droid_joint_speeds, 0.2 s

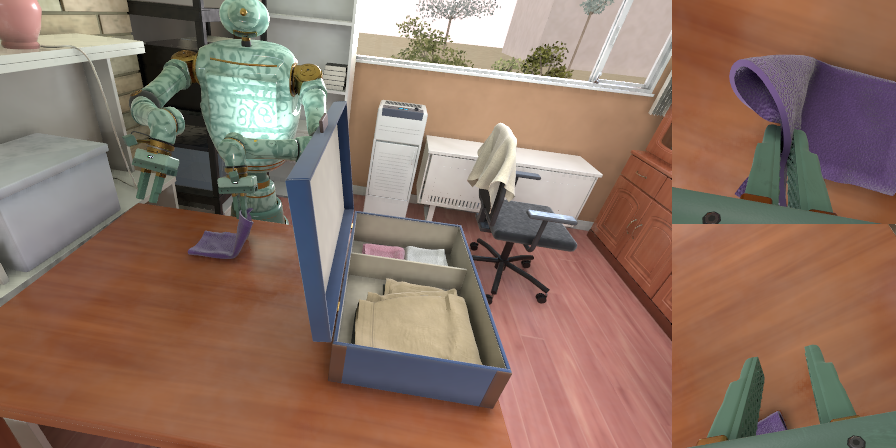R joints 79 5 -70 59 67 -97 -88, 677 -67 225, 52 -11 -85, -23 -97 -1, 34. L joints 64 24 -70 90 82 -117 -78, 536 140 123, 26 16 -95, 10 -98 -14, 8. Torso joints 360. Base. Camera 1462 524 709, -85 -8 -52, -14 99 9

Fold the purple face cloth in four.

[0.00, 0.00, 0.00, 0.00, 0.00, 0.00, 0.01, 0.69, 0.04, -0.30, -0.14, -0.25, -0.09, -0.11, 0.14, 0.93, 0.000, 0.000, 0.000, 0.00]
